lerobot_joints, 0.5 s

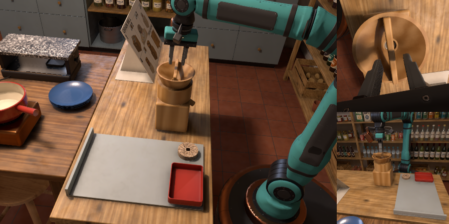R joints 3 -10 100 0 86 66, 569 -24 292, 7 0 -100, 93 37 6, 34. Camera 289 908 860, 23 -73 -64, -94 -35 5
{"j1.pos": 2.7, "j2.pos": -9.9, "j3.pos": 100.0, "j4.pos": 0.0, "j5.pos": 85.9, "j6.pos": 65.6, "grip.pos": 31}

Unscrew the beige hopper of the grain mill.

{"j1.pos": 2.8, "j2.pos": -8.4, "j3.pos": 102.1, "j4.pos": 0.1, "j5.pos": 86.4, "j6.pos": 72.0, "grip.pos": 31}
